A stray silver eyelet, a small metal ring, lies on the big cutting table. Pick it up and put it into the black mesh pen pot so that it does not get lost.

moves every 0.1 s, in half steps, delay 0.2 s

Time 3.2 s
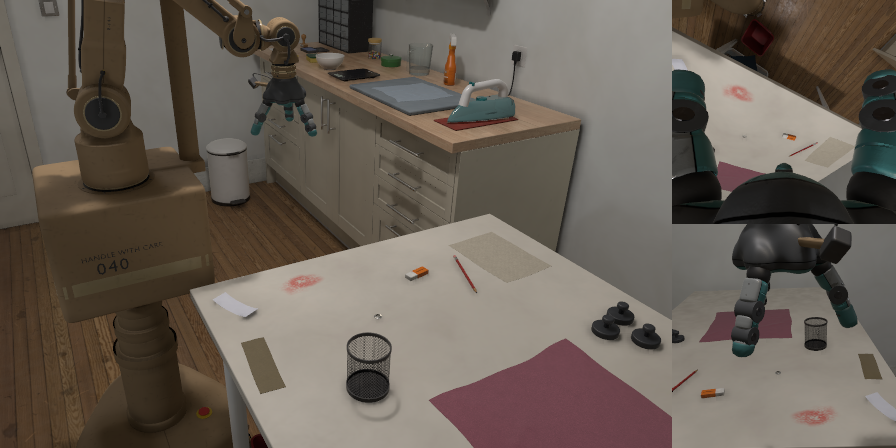C528 R469614607500600500589500545133t500420620i570540620m430540620e384505582

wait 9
R499500496
R497500480t500504500i497498500m503498500
R491500459t500507500i494496500m506496500
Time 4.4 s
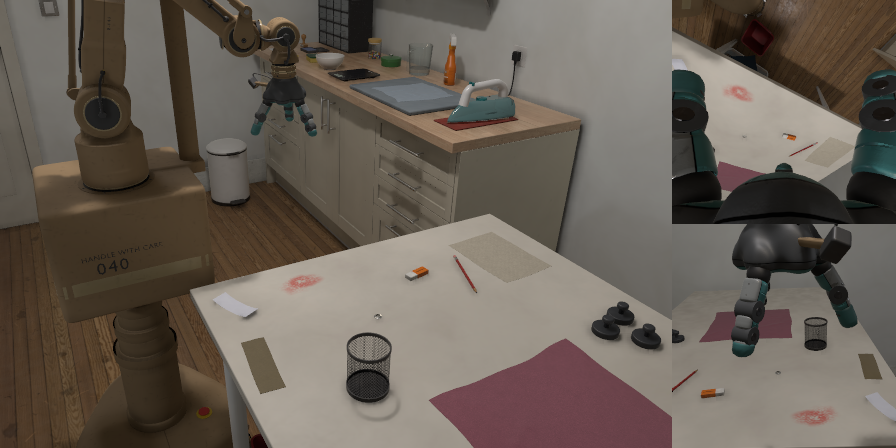C528 R469615607500600500589500545133t500420620i570540620m430540620e384505582

R487500435t500510500i491495500m509495500
R485502415t500511499i491495499m509495499
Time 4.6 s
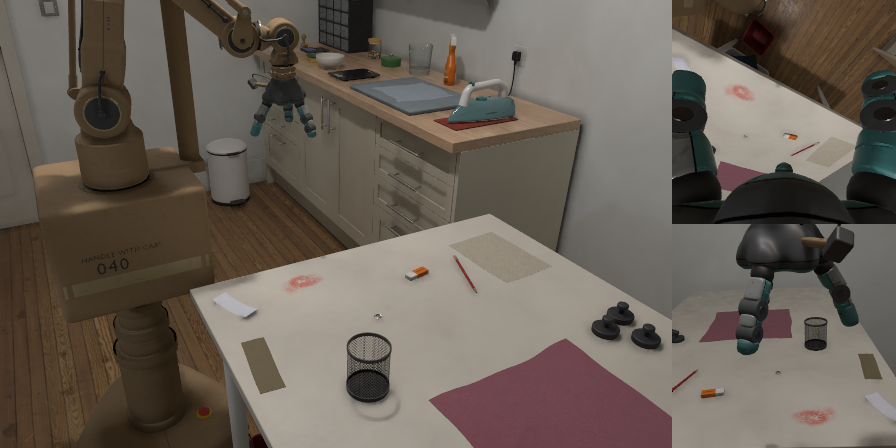C528 R469615604500600500589500545133t500422620i568539620m432539620e383505581

R488504402t500511499i491495499m509495499
R490510395t500511499i491495499m509495499
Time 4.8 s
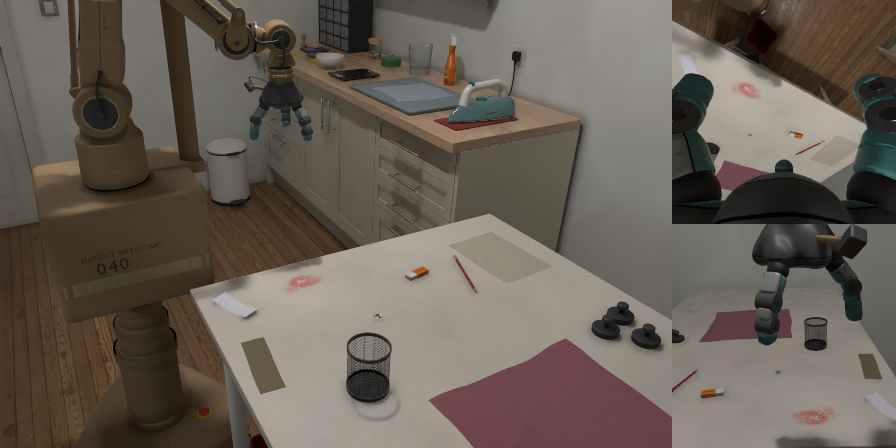C528 R467615596500600500589500545123t500428620i562536620m438536620e381505580

R498516393t500511500i491495500m509495500
R508524392t500511500i490494500m510494500
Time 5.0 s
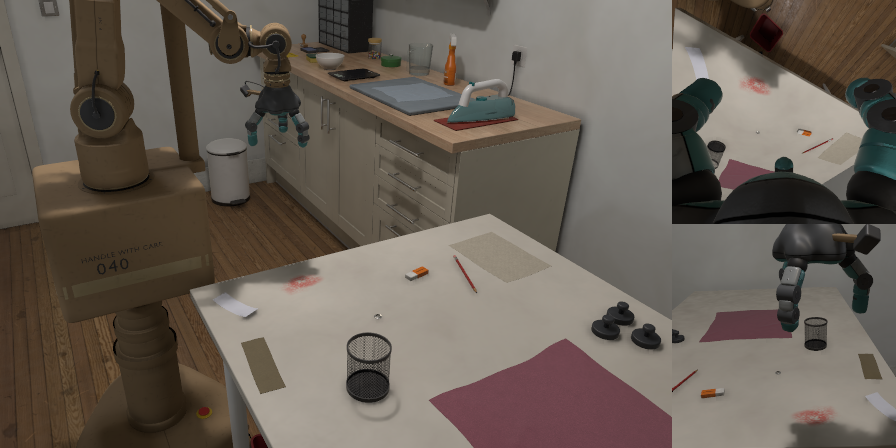C528 R466615586500600501589500545110t500435619i557533620m443533620e379504578

R522534397t500512500i489494500m511494500
R536542403t500512499i490494500m510494500
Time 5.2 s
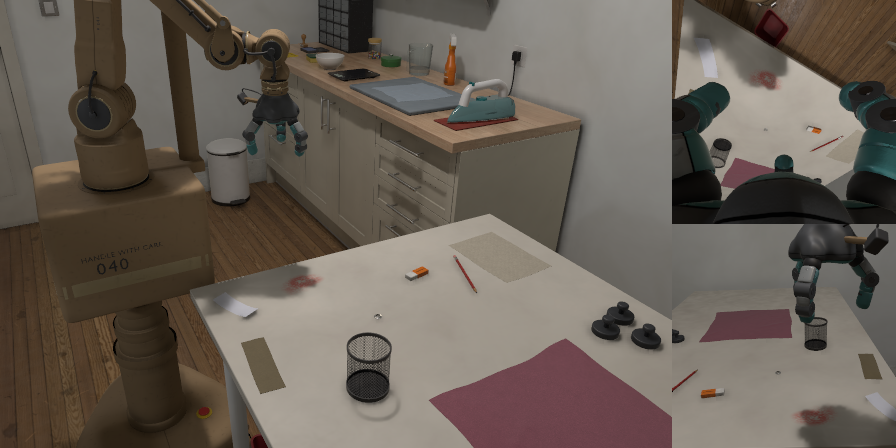C528 R466617574500600501589499545099t500441619i552530619m448530619e380504577

R547548413t500512496i490494497m510494497
R553554421t500512494i490494495m510494495
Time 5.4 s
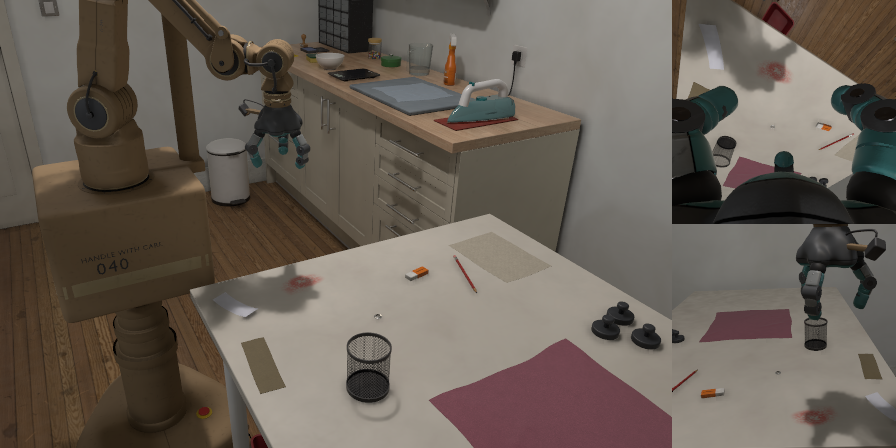C528 R470623561500600501589499545082t500450619i545526620m455526620e390506574

R561558428t500511493i490494493m510494493
R565562433t500511493i490494492m510494492
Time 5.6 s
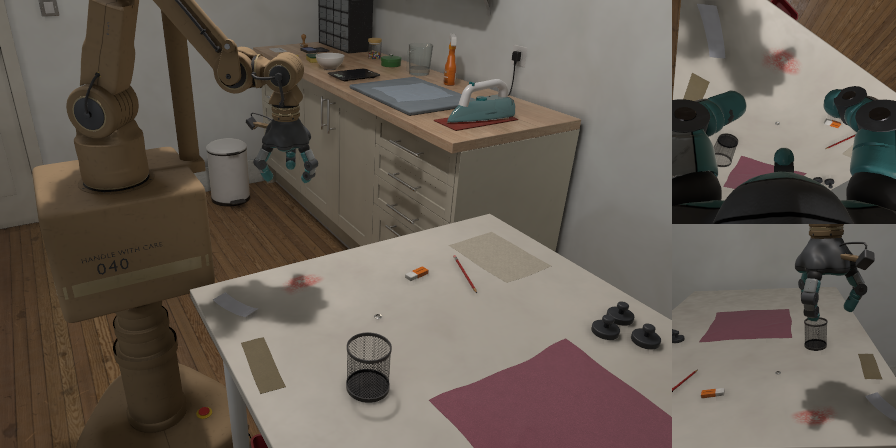C528 R476628553500600501589500545068t500457616i539523617m461523618e399509570

R566564439t500511495i490494494m510494494
R567564443t500511497i490494496m510494496
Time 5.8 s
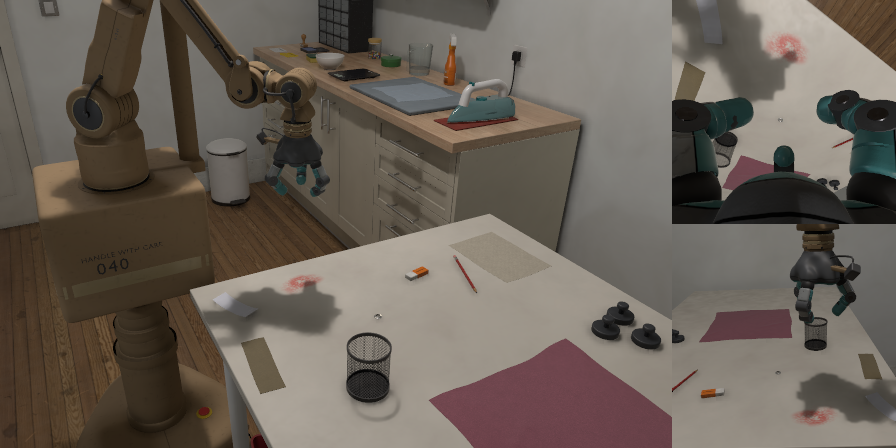C528 R483635545500600501589500545055t500463612i533519613m467519613e409514566

R568564446t500503499i497498498m503498498
R569568448t500506496i491495494m509495494
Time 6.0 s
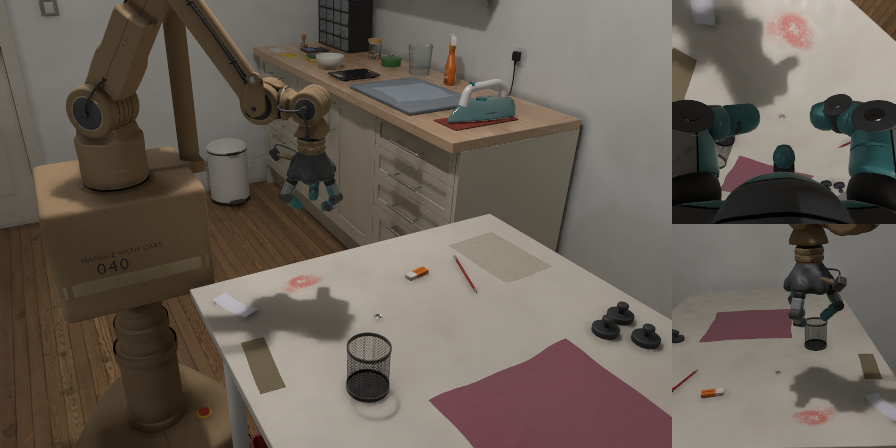C528 R488640541500600500589500545046t500468610i529517611m471517611e414517564

R568568451t500502500i498499500m502499500
R568570453t500501500i498499500m502499500
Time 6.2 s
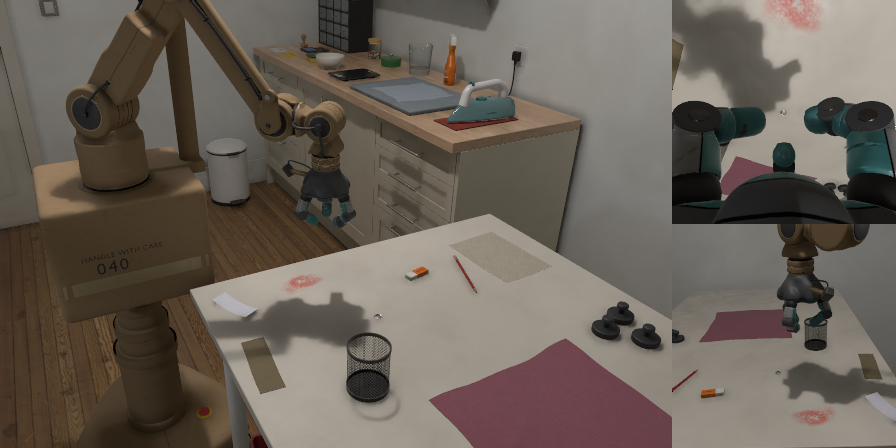C528 R498649534500600500589500545038t500472609i526515609m474515609e427528558

R569572455t500505497i494496496m506496496
R565574456t500500501i500500501m500500501
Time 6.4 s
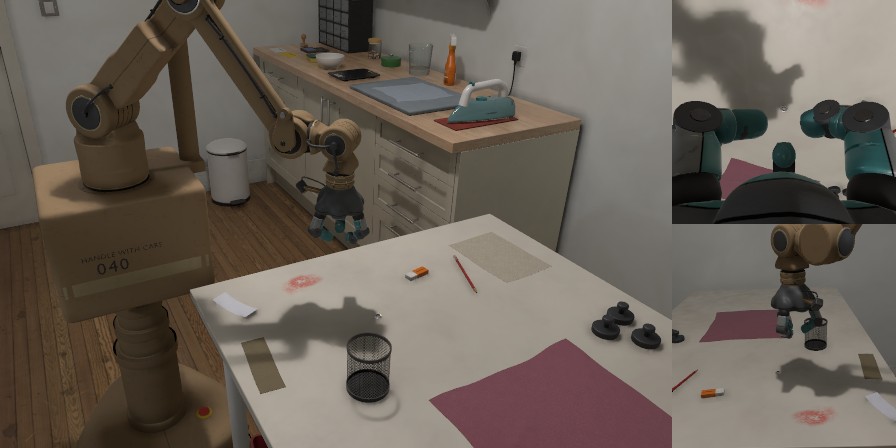C528 R503655530500600500589500545033t500474608i523513608m477513608e430532556

R556570462t500500501i499500500m501500500
R549564468t500504498i495497497m505497497
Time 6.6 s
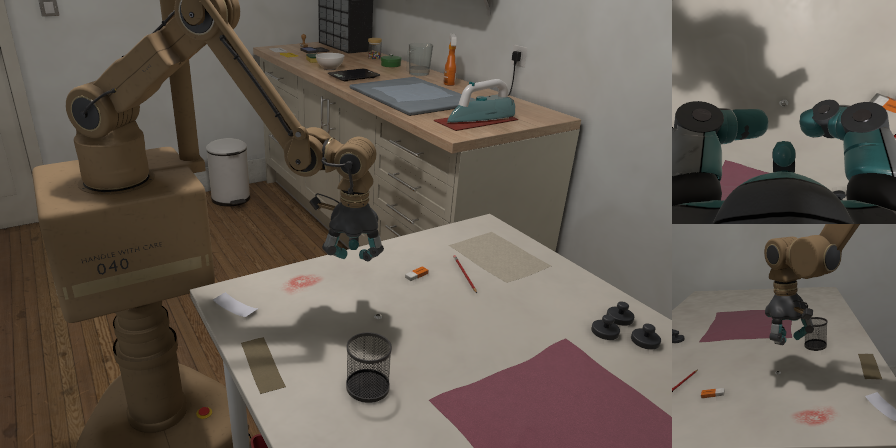C528 R512665524500600500589500545028t500476607i521512607m479512607e440545551

R537554476t500500501i501500502m499500502
R528546482t500502499i498499499m502499499
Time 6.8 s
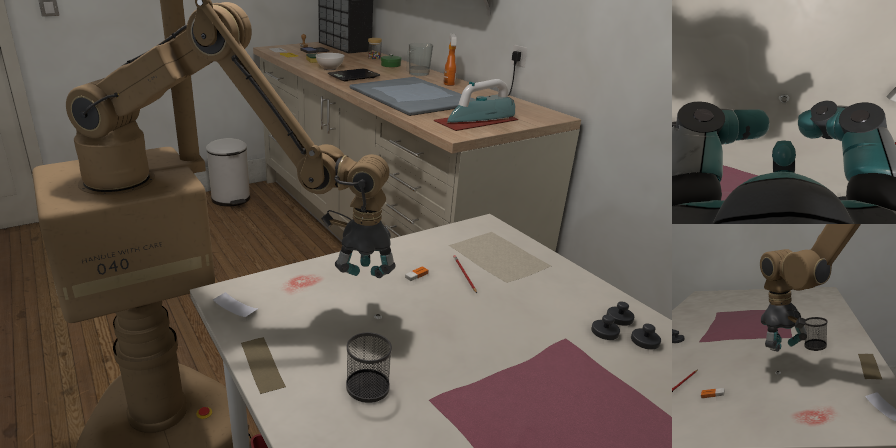C528 R518672520500600500589500545029t500475608i521512608m479512608e444553548

R518534489t500498502i503501503m497501503
R511522493
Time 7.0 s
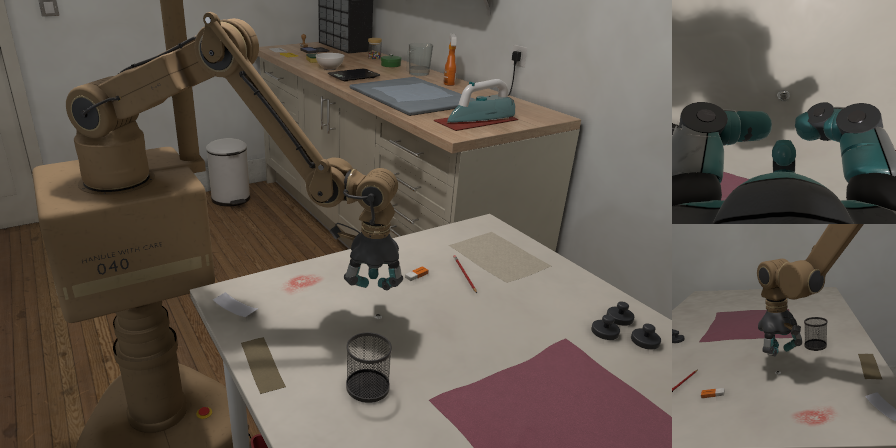C528 R521677519500600500589500545025t500477608i520511607m480511607e446557548

R505510497
Rt500499501
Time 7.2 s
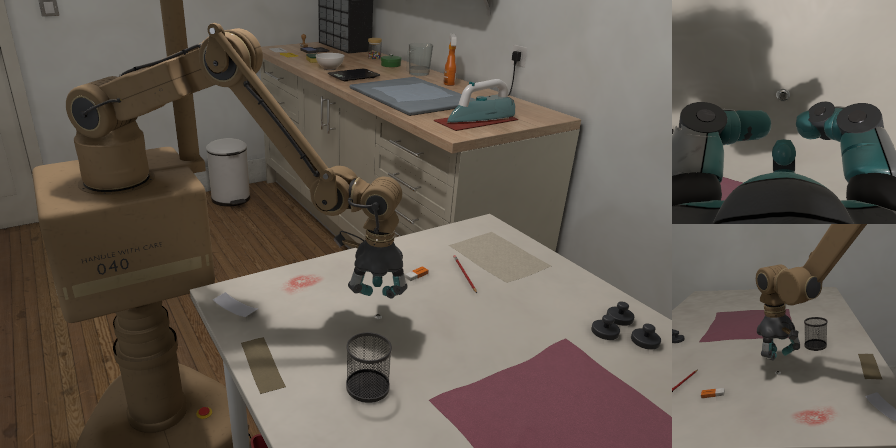C528 R523680517500600500589500545028t500476609i521512609m479512609e448562546

hold
R498498501
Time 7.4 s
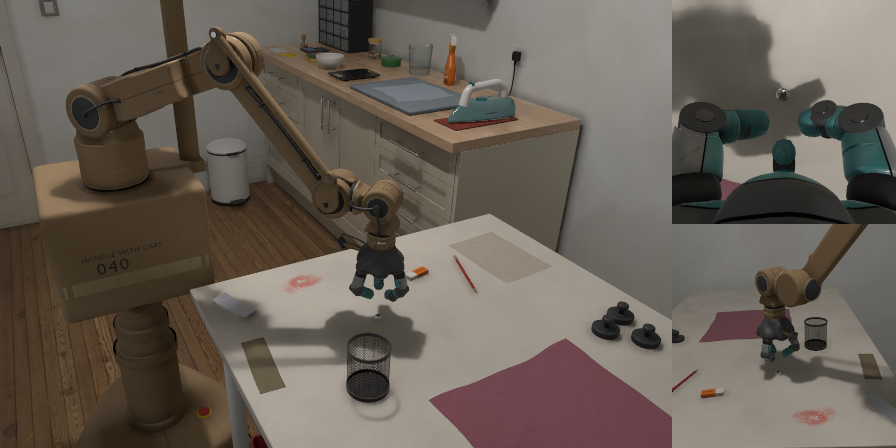C528 R523681517500600500589500545029t500475609i522513609m478513609e448563546

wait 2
R500512500
R500528500
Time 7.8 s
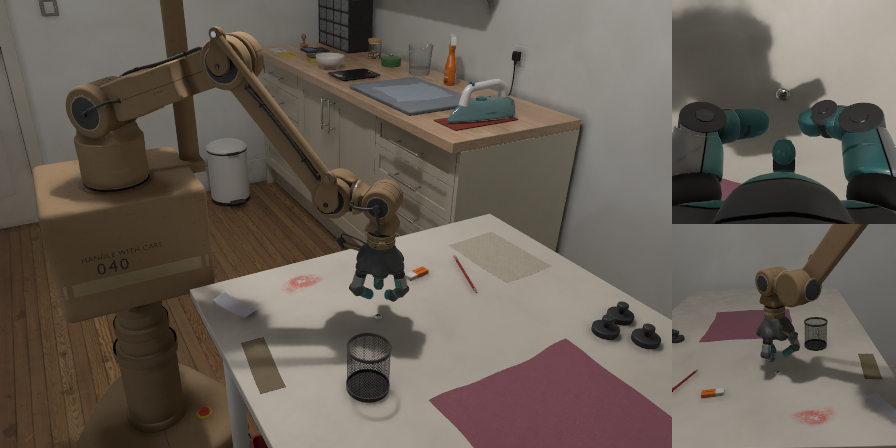C528 R523681517500600500589500545030t500475609i522513609m478513609e448563546

R502540499
R502544501
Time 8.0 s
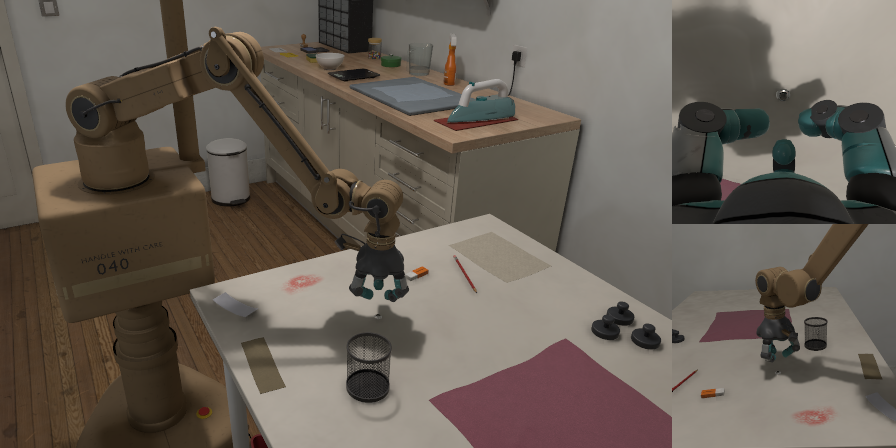C528 R523683517500600500590500545030t500475609i522513609m478513609e449565546

R501540502
R500534500
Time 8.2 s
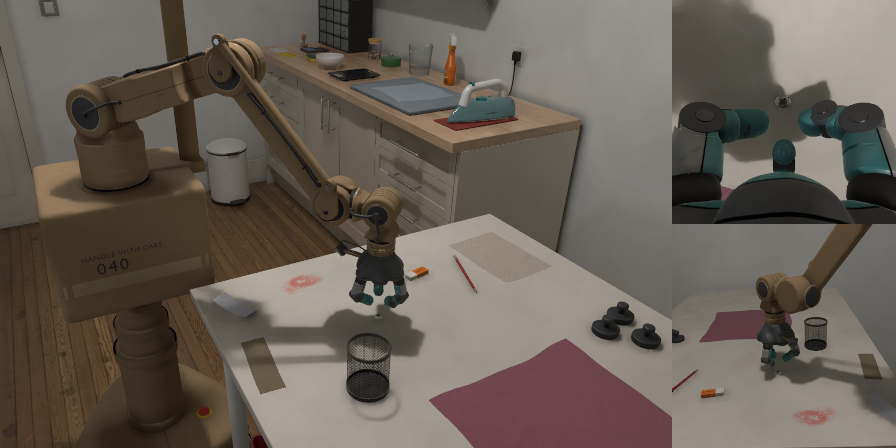C528 R523687517500600500590500545030t500475609i522513609m478513609e450569546

R500528500
R498524501
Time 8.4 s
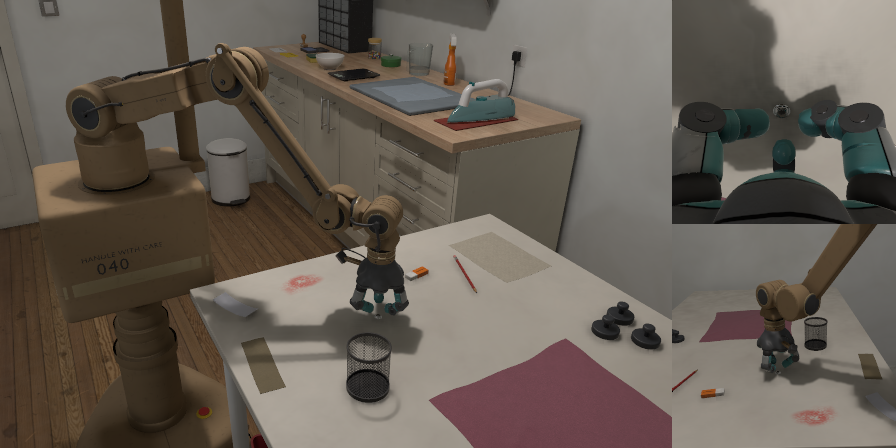C528 R523691517500600500589500545030t500475609i522513609m478513609e451571546

R498520501
R500514500
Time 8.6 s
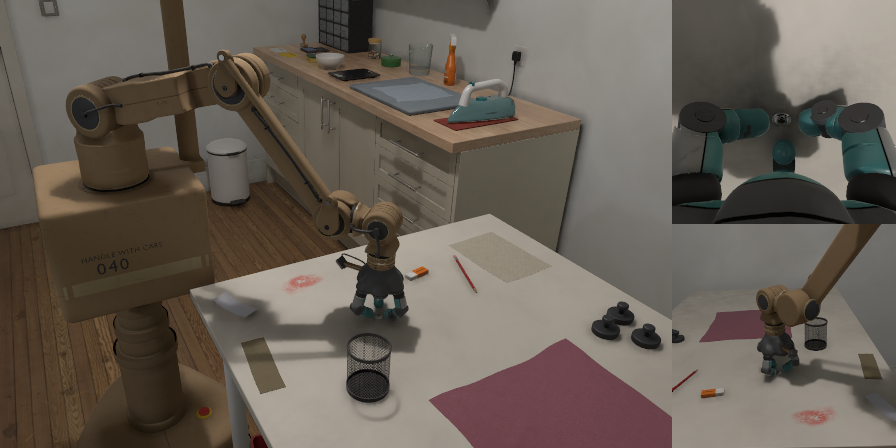C528 R523695517500600500590500545030t500475609i522513609m478513609e451575545

R502514499t500502501i497498500m503498500
Rt500503502
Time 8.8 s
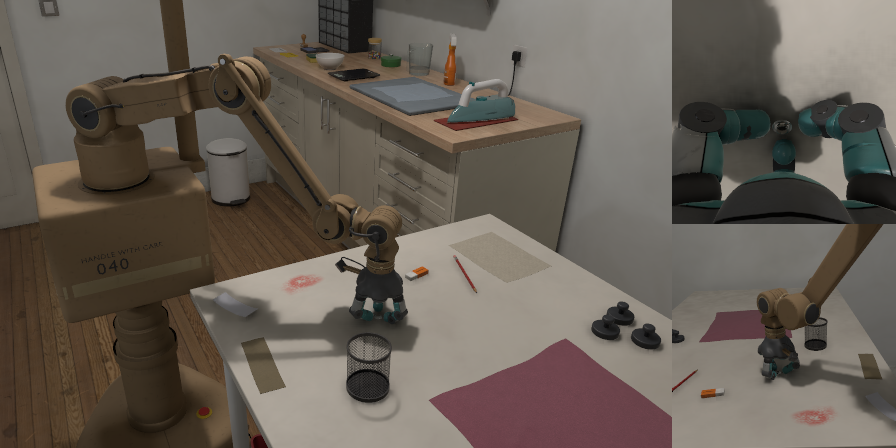C528 R523696517500600500590500545029t500476608i522513609m478513609e452575545

Ri496498501m504498501
Rt500503502i496498502m504498502
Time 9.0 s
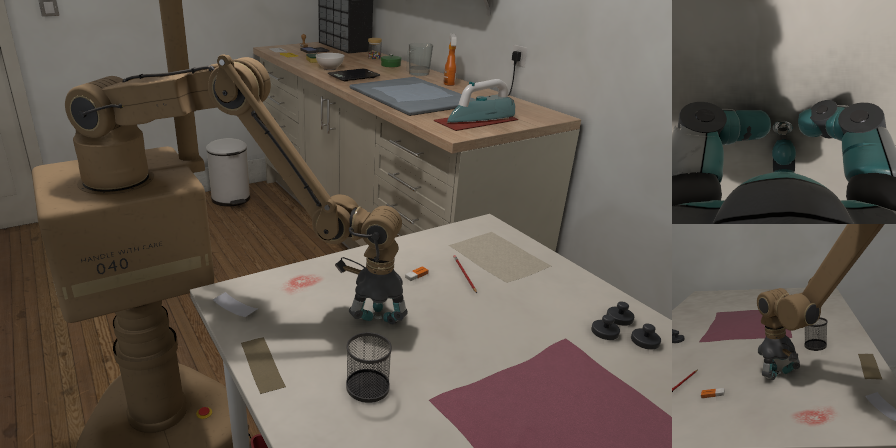C528 R523696517500600500589500545029t500476608i522513609m478513609e452575545

Rt500503502i495497504m505497504
Rt500503502i495497503m505497503
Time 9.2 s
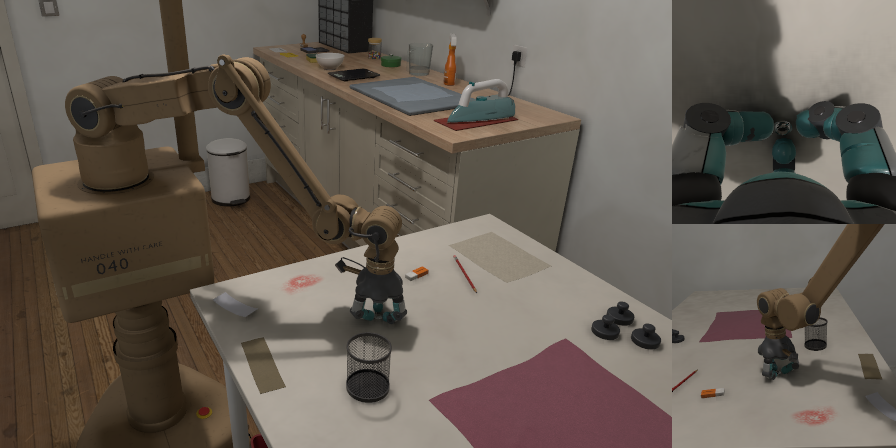C528 R523696517500600500589500545023t500479608i520511609m480511609e452575545

Rt500503501i495497502m505497502
R500516500t500504501
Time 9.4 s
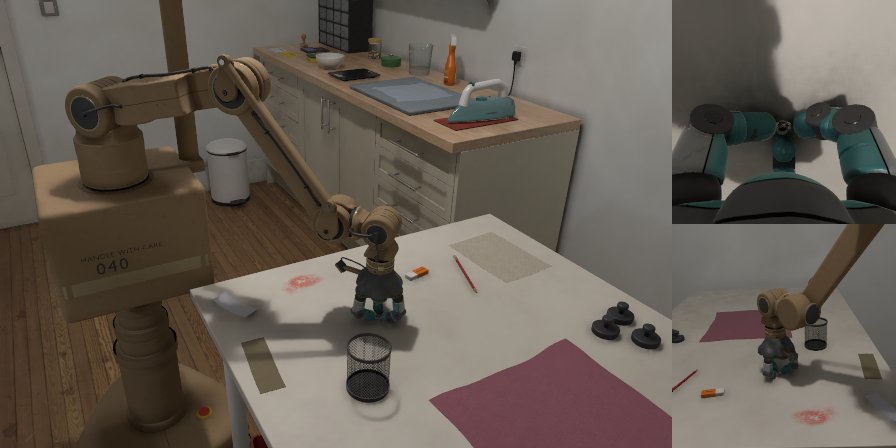C528 R523696517500600500589500545018t500481608i517510610m483510610e452575545

Rt500504501i498499501m502499501
Rt500500499i501501501m499501501
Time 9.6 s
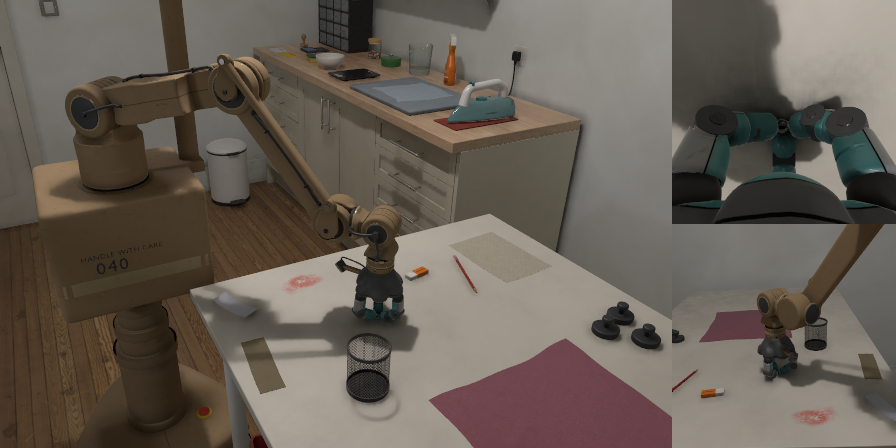C528 R523695517500600500589500545010t500484609i513507610m487507610e451575545

Rt500501498i498499498m502499498
Rt500503496i495497495m505497495
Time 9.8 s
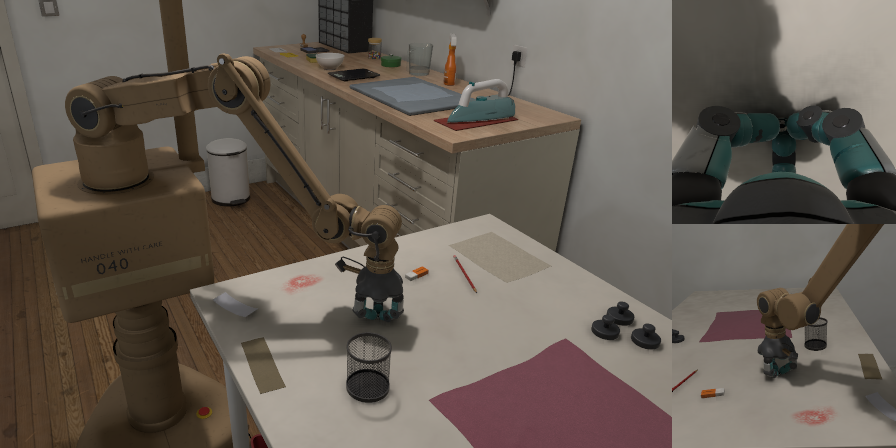C528 R523695517500600500590500545009t500485610i513507611m487507611e451575545

R502510499
R502500499
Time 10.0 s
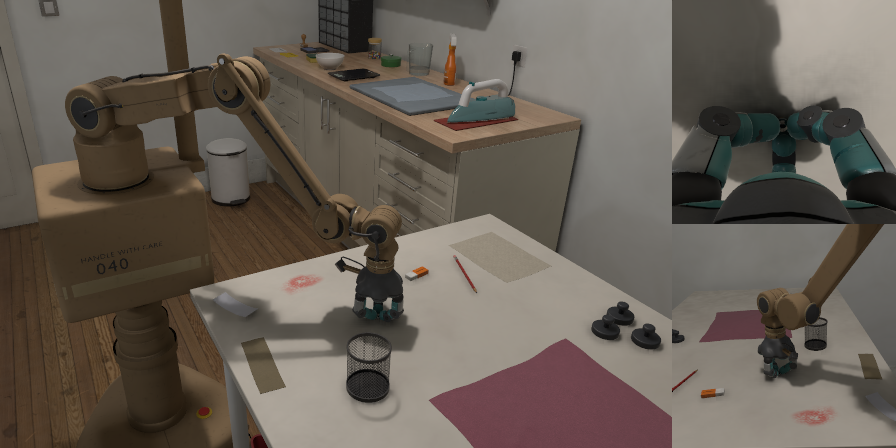C528 R523695517500600500590500545010t500484609i513508610m487508610e451575545

R500490500
R500482500
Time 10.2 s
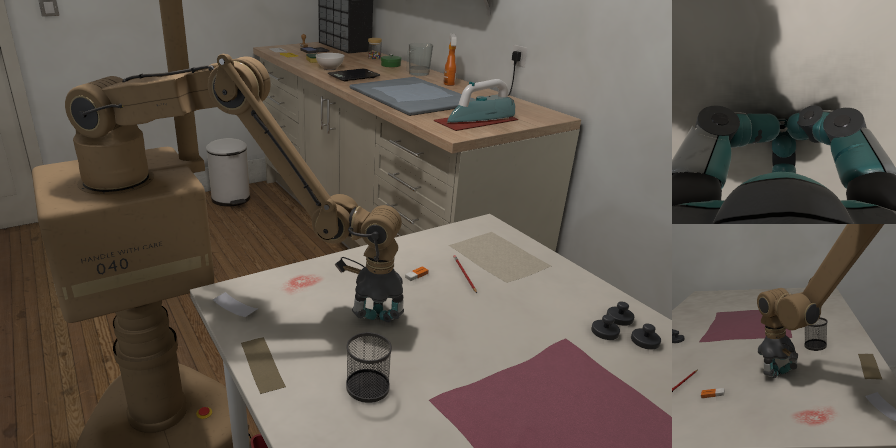C528 R523695517500600500590500545010t500484609i513508610m487507610e451575545

R498472501i495497495m505497495
R500466500
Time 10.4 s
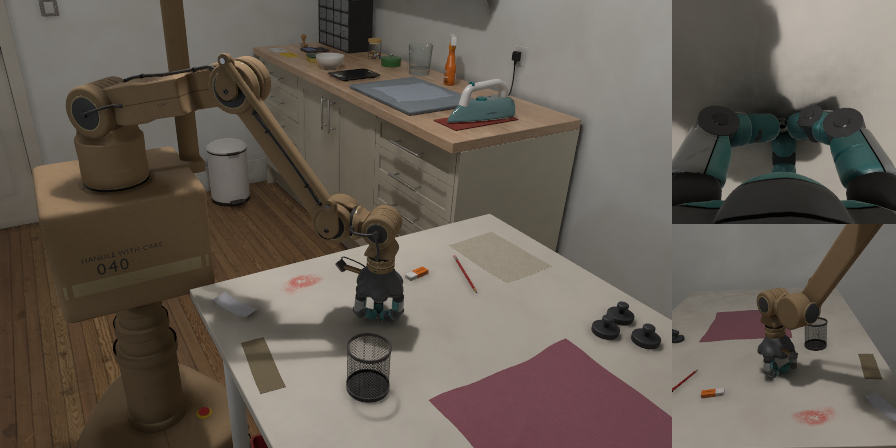C528 R523694517500600500589500545010t500484609i513507611m487507611e451573545

R500460500
R500454500
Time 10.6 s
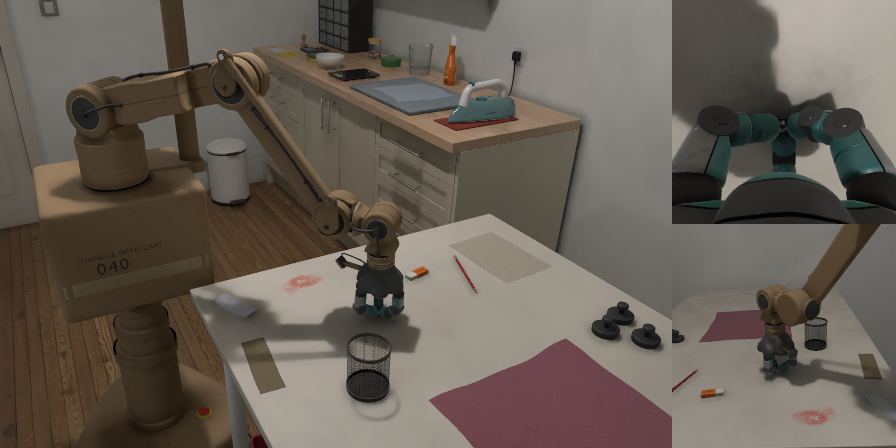C528 R523692517500600500589500545010t500484609i513507611m487507611e451572545

R498462501
R498480501
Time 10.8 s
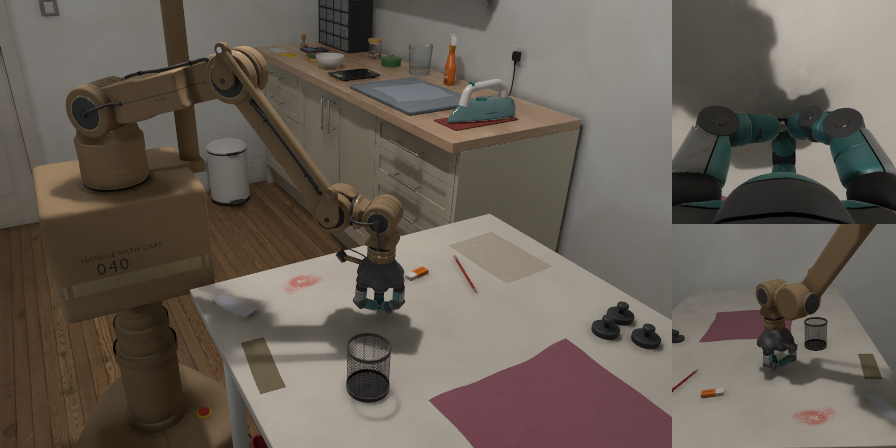C528 R523688517500600500589500545010t500484609i513507611m487507611e450569546

R500496500
hold
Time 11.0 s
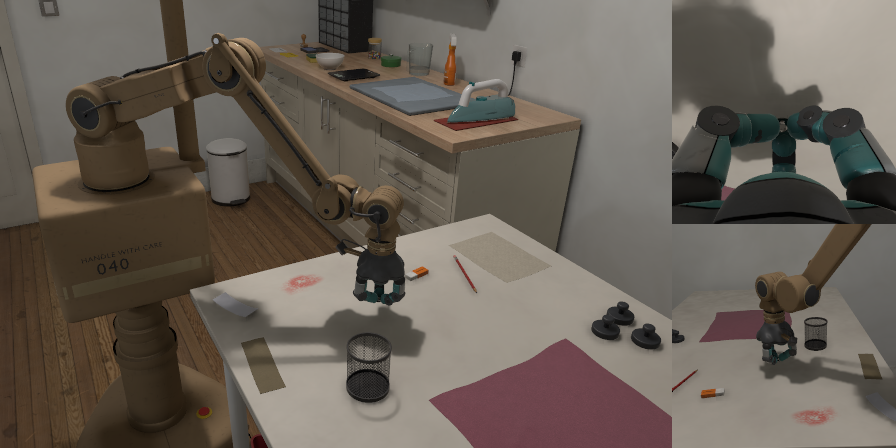C528 R523683517500600500590500545010t500484609i513507611m487507611e449565546

hold
R498480492
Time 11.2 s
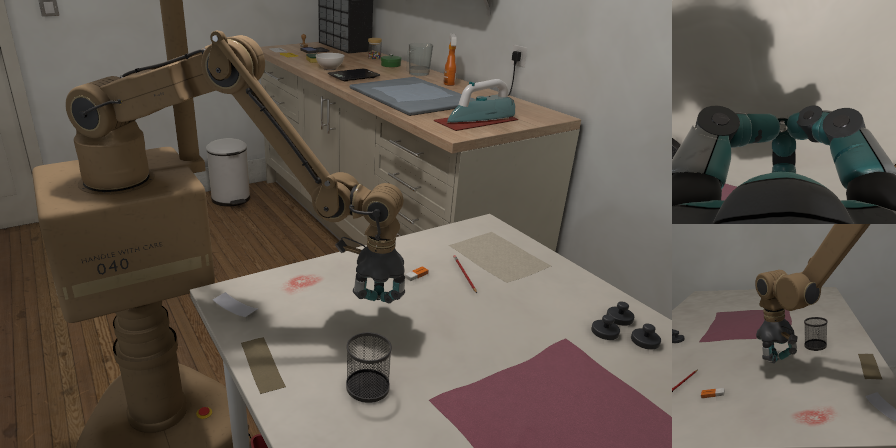C528 R523683517500600500590500545010t500484609i513507611m487507611e449565546

R496462478
R491452457
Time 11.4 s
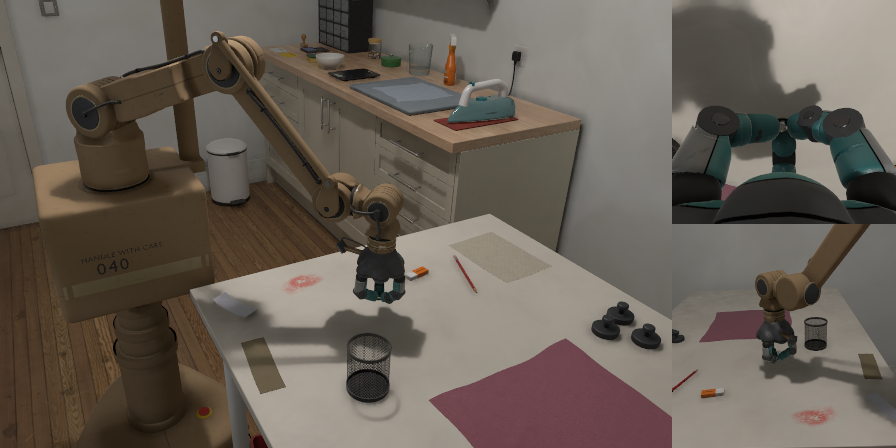C528 R523683517500600500590500545010t500484609i513507611m487507611e449565546

R489450437
R486452419
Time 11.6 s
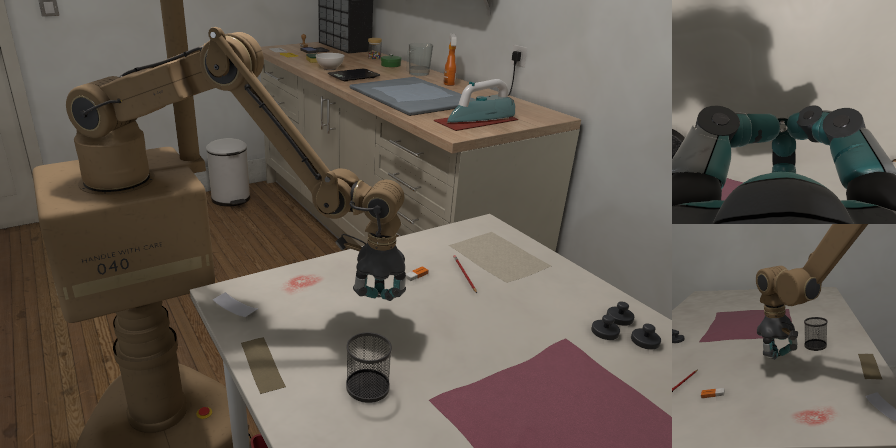C528 R523678514500600500590500545010t500484609i513507611m487507611e446561545

R483456405
R481462399
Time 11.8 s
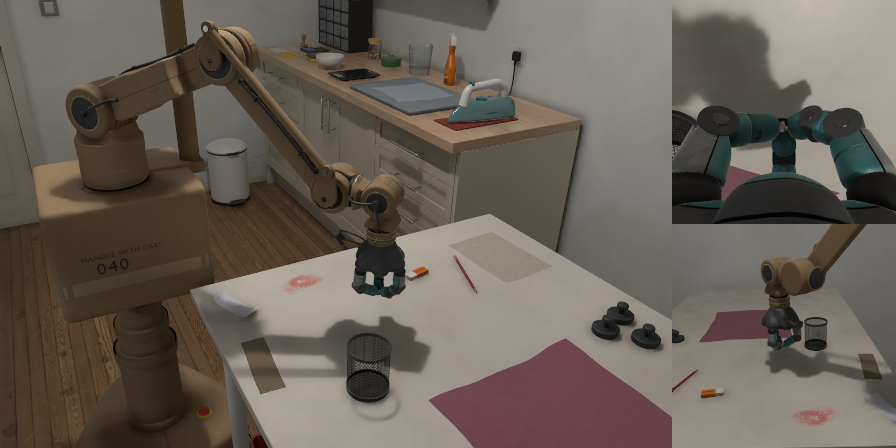C528 R522674509500600500590500545010t500484609i513507611m487507611e445560543

R483470397
R482478395
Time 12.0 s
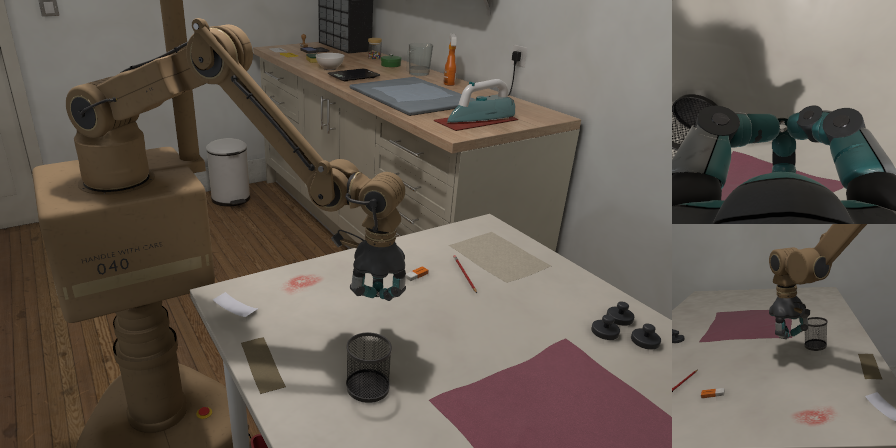C528 R520669499500600500589500545010t500484609i513507611m487507611e443558539

R482486395
R485496405
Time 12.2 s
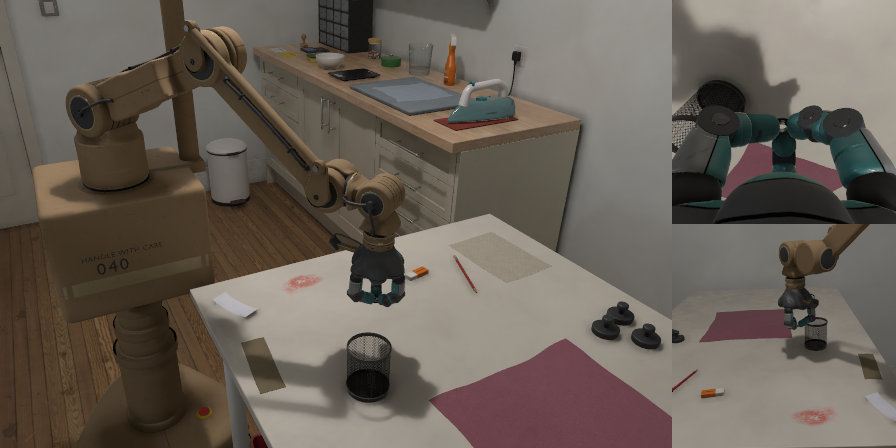C528 R518665485500600500589500545010t500484609i513507611m487507611e440561532

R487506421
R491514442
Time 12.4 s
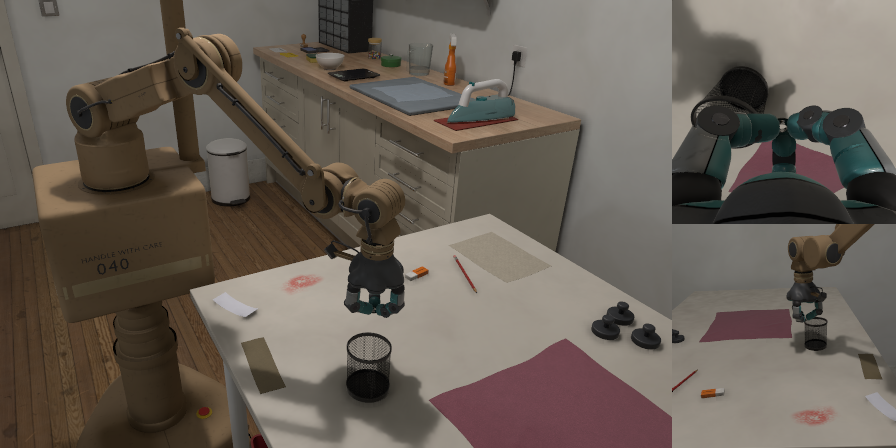C528 R516664474500600501589500545010t500484609i513507611m487507611e438565527

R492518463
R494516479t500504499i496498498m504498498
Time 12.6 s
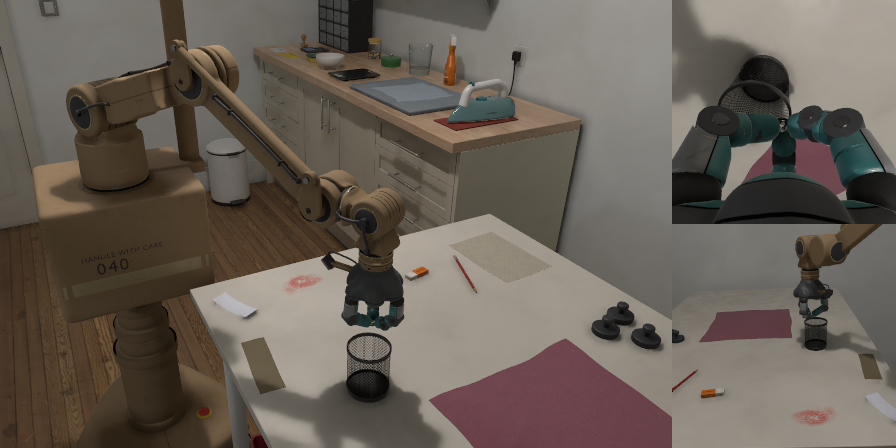C528 R515665466500600501589500545007t500485608i512507610m488507610e438569524

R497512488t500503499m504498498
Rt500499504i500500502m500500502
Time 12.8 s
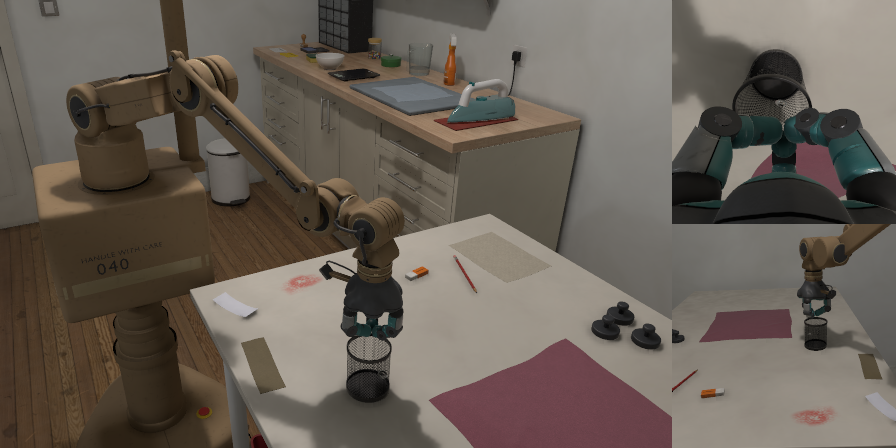C528 R515667462500600500589500545003t500487606i510506608m490506608e438571523

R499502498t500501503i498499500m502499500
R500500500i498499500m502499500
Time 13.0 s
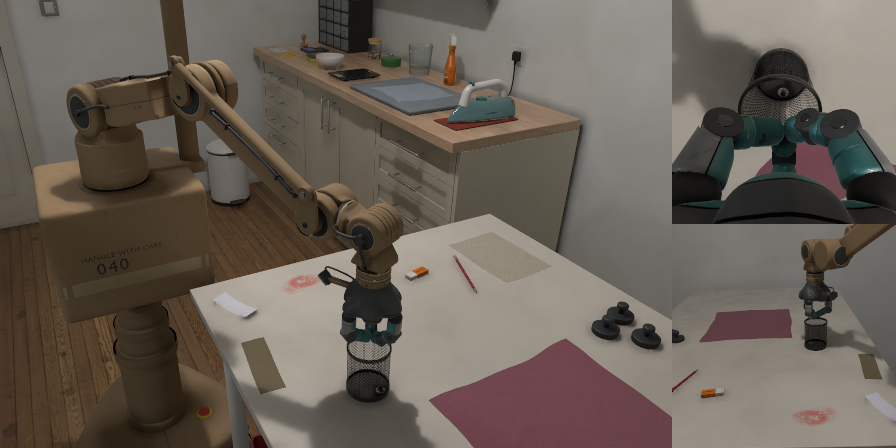C528 R515668462500600500589500545001t500489606i510506609m491505608e438572522

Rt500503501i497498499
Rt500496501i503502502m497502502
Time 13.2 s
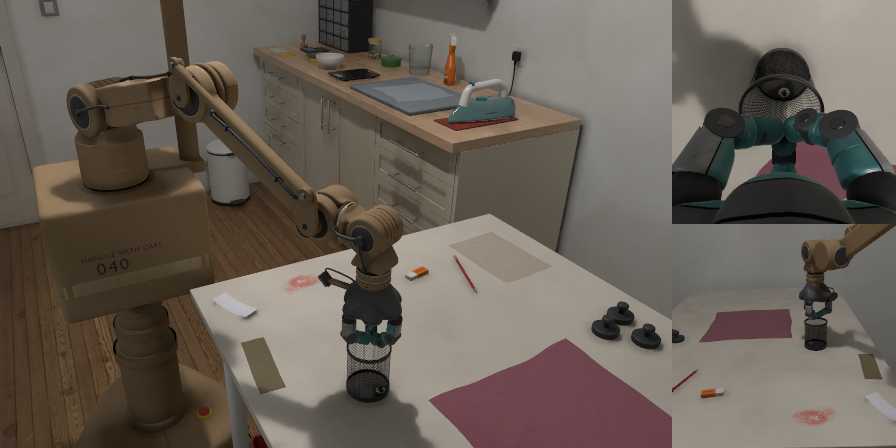C528 R515669461500600500589500545002t500489609i510506610m491505610e438573522

Rt500491501i506504502m493504502
Rt500488501i510506499m490506499
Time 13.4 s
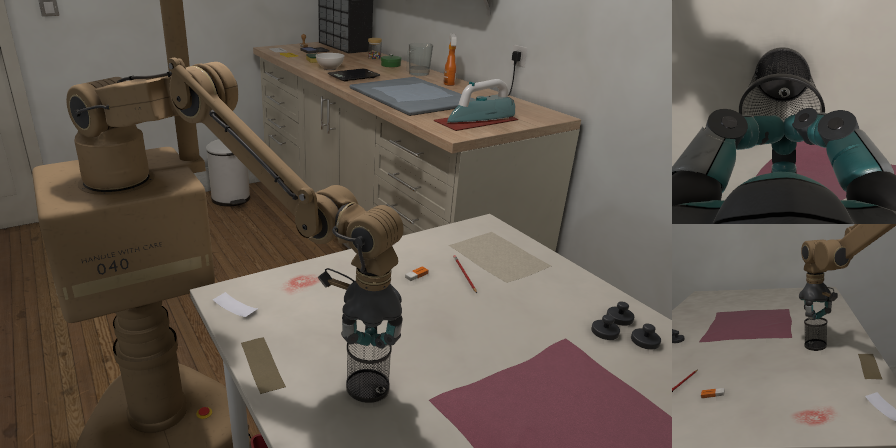C528 R515669461500600500590500545001t500489610i509505611m491505610e438573522

Rt500489500i510506499m490506499
hold
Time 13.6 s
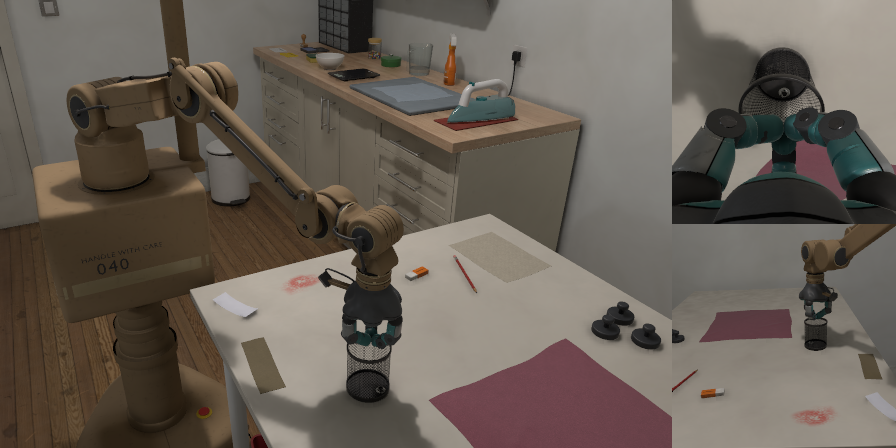C528 R515669461500600500590500545006t500486610i511506611m489506611e438573522

Ri505503500
hold
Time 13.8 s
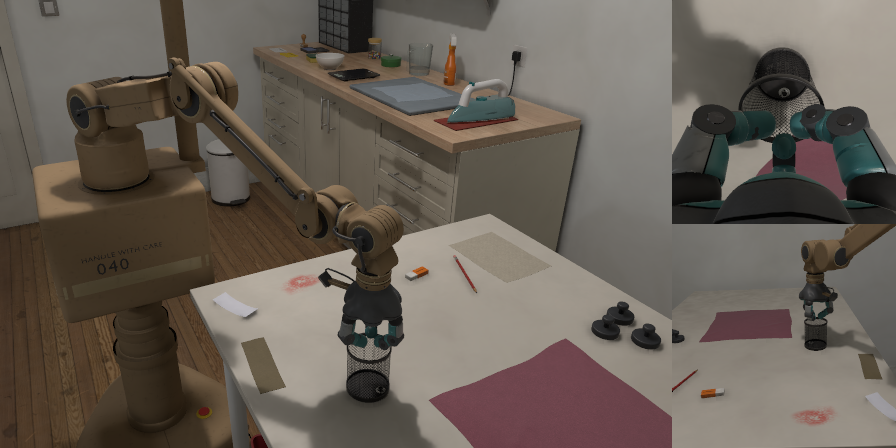C528 R515669461500600500590500545019t500479610i516509610m484509610e438573522

hold
R498494501t500498500i502501500m498501500
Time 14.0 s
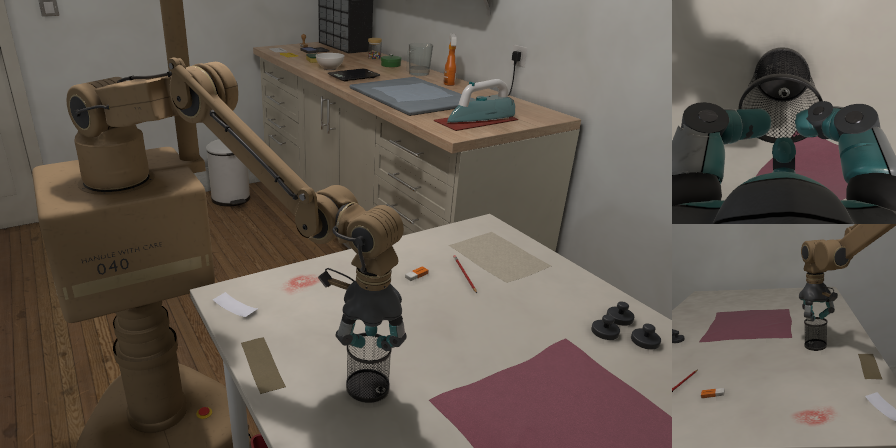C528 R515669461500600500590500545026t500476610i520512610m480512610e438573522

R498484501t500495500i505503500m495503500
R498466501t500492500i507504500m493504500
